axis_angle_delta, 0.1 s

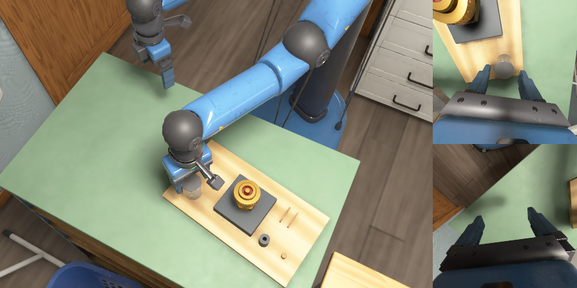R 544 -39 121, 0 0 -100, 0 100 0, 94. L 642 251 90, 0 0 -100, 100 -6 0, 60. Camera 813 594 957, -28 -39 -88, -81 59 0

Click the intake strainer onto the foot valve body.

right position: 0.0 0.0 0.0
left position: -0.2 0.1 -0.8
